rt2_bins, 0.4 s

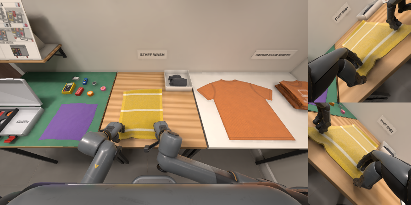R 366 -23 829, 3 0 -100, 98 18 3, 35, tips 17 21 124, 26 73 124, 6 73 125, -13 40 67. L 362 186 828, 3 0 -100, -99 17 -3, 35, tips 17 -21 123, 26 -72 125, 6 -73 124, -15 -73 121. Base. Head 0 53. Camera 125 0 1435, 61 0 -80, 0 -100 0

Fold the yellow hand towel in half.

0 129 128 119 128 128 128 198 129 139 125 128 124 127 128 123 126 128 128 126 129 127 119 128 128 128 197 129 117 126 127 134 127 128 131 128 128 132 128 128 128 128 128 128
